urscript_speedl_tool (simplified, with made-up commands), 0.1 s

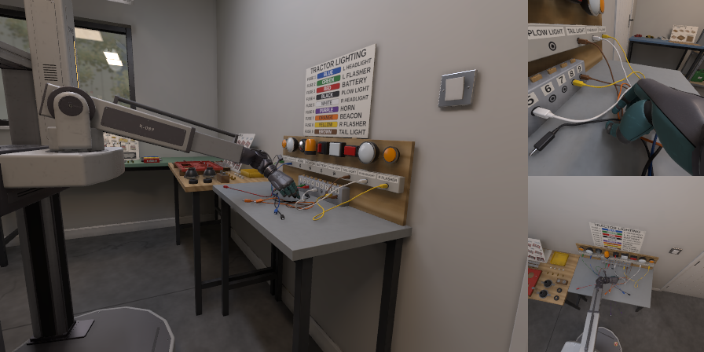R 140 266 1080, 56 82 13, 36 -10 -93, 3, tips 15 32 122, 16 64 122, 6 36 87, -8 32 78, -18 32 70. Base. Camera 1074, 0 17 99, 100 -2 0

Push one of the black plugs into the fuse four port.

speedl(in_tool([-0.025, 0.003, 0.052, 0.00, 0.00, 0.00]), a=5)
rq_move(255)
set_thumb([0.000, 0.017, 0.000])
set_index([0.000, -0.015, 0.000])
set_middle([0.000, 0.000, 0.000])
set_ring([0.000, 0.000, 0.000])
set_little([0.000, 0.000, 0.000])
set_base([0.000, 0.000, 0.00])
